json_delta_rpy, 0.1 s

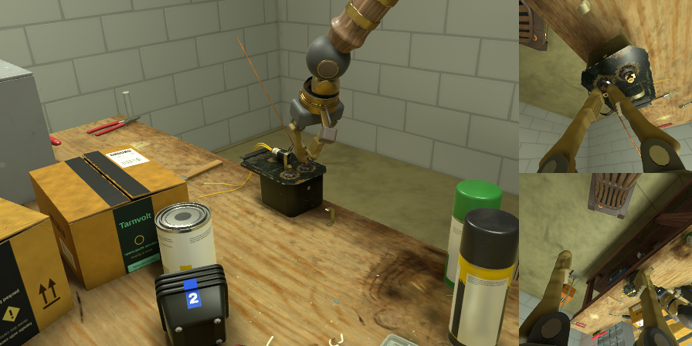R 362 21 379, 0 0 -100, 0 100 0, 100. L 569 305 114, 26 -27 -93, 72 70 0, 8. Camera 322 1119 468, 36 -83 -42, -93 -37 -6

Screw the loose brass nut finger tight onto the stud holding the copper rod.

{"left": {"position": {"x": -0.2, "y": 0.4, "z": -0.5}, "rotation": {"roll": 0.1, "pitch": 0.2, "yaw": 0.0}, "grip": 0.15}}
